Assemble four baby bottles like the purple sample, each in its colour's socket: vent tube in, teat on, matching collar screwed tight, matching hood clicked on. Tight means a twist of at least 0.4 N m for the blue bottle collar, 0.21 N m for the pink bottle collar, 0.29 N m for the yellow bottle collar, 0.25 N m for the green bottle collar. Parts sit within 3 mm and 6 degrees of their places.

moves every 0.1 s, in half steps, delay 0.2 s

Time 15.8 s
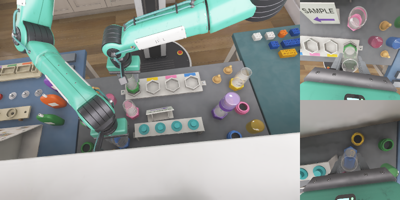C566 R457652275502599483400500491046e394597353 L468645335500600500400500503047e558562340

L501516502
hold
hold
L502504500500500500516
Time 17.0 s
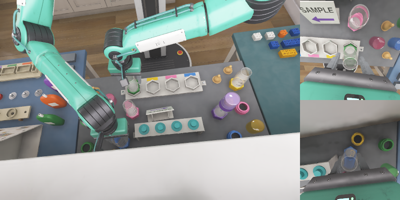C566 R457652275501599483400500491046e394597353 L468645335500600500400500503063e558564341

R504398509500498500500 L561436456500520498500
R510376519500494500500 L589474434500528500475
R515372531500494500500e491464479 L602502425500532500500
R526386554502494500500 L604514423500532500500
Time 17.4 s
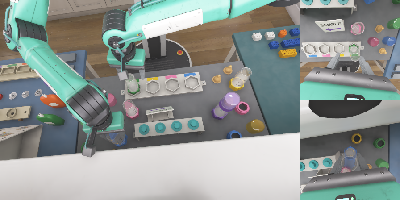C566 R457636276502598483401500490046e392593351 L477628328500600500401500515063e565553339

R537410582502494500500 L602516423499534498500
R546444602500494500500e491482494 L602516425498534500500e556494516
R553486617500494500500e489484495 L602514425500534500500
R560516620502492500500e499494496 L602514423500532500500
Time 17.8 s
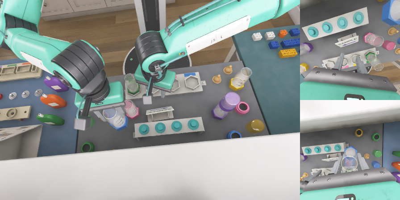C566 R464614289503598482401500485046e389587348 L498632311500600500408500539038e581551342

R570528617502492500500e521512497 L602516425499530498500
R581532605502492500500e538508487 L591514432499526498500
R591534595502494500500e560514482 L571510448498518500500
R601534583502494500500e578516478 L545506468498510500500
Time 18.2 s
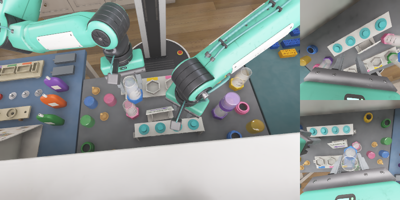C566 R478617313503598482402500480046e389586348 L520635294500600500419500559038e591551346

R609534573500492498500e591506474 L519502488
R615532560500492498500
R620530549500494500500 L498498501500500500500
R621534543500494500500
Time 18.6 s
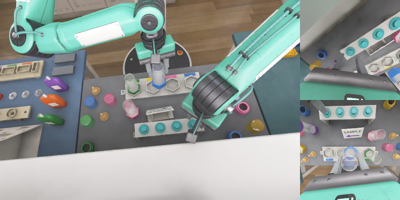C566 R500625329504598483403500475046e405588343 L528637288500600500423500564038e594551347

R620540539500494498500e615522508
R601546534500496498500e595524518
R568546523e564520518
R536534513499498498500e532514512
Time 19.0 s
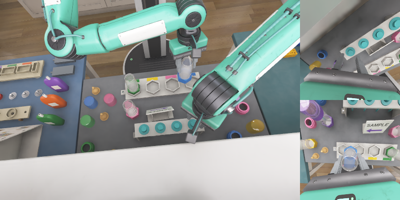C566 R526634337504599484404500472046e430591342 L528637288500600500423500564038e594551347

R511516505
hold
hold
hold
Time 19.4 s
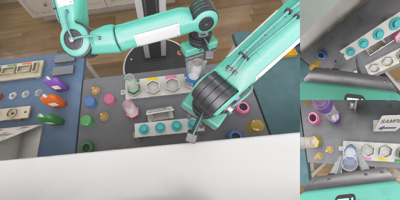C566 R533640340505599484404500471046e439594344 L528637288500600500423500564038e594551347

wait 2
R496500501 L495496503
hold
R498498501
hold
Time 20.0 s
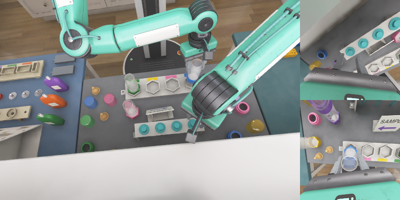C566 R533640339505599484404500471046e438594344 L527636288500600500423500564038e594551347

hold
R500508498 L500514502
R501518496 L500530502
R500528498 L500536502
R500530500 L500532502
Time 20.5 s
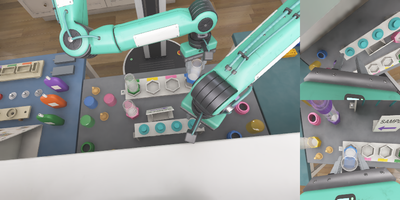C566 R533640339505599484404500471046e438595344 L527637288500600500423500564038e594552347

R498528501 L498522501
R498520501 L500514502500500500477
R500516502
R500512502 L499500504
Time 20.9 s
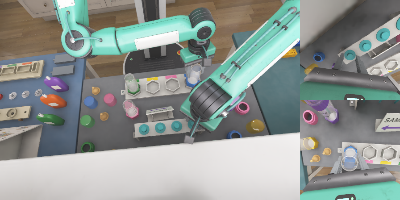C566 R533647338505599484404500471046e438596345 L527644288500600500423499564038e592556347

hold
L498498501
R498502501
hold
